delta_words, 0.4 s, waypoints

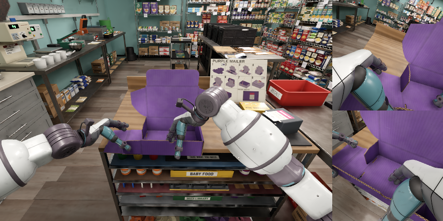R 30 464 491, -34 88 -33, -17 29 94, 119, tips 21 -14 152, 30 130 154, 6 131 154. L -175 462 546, 75 62 22, 28 1 -96, 119, tips 22 14 152, 30 -130 153, 6 -130 154. Base. Head 0 31. Camera 515, 0 52 85, 100 0 0

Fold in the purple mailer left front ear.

R right 1 down 9 tipnear 2t500500501i500500500m497508499 L right 13 down 3 away 39 ccw 13t500500500i500500500m500500500 B500500500
